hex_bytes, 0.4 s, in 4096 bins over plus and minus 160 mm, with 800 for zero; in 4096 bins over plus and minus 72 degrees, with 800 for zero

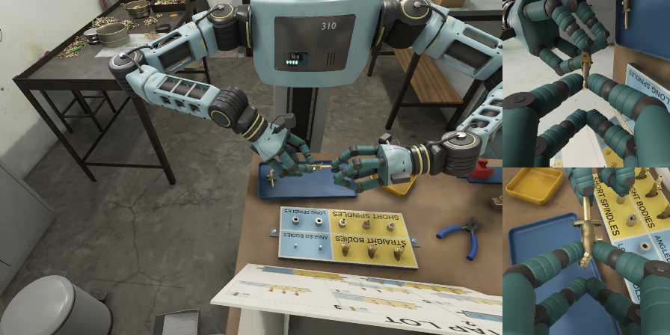R 94 470 423, 73 63 -24, -33 2 -94, 5, tips 19 -9 130, 19 13 130, -19 6 130, -19 -5 130. L 162 444 381, -97 25 5, 24 97 -8, 1, tips 19 8 131, 19 -9 131, -19 -5 130, -19 6 130. Base. Camera 567, -4 74 67, 100 6 0

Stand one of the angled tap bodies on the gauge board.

800800800800800800FFF7F380380880D8077FA8008008008008008007E97F97B8800800800FFF800800800800800800800800800800800800800800800
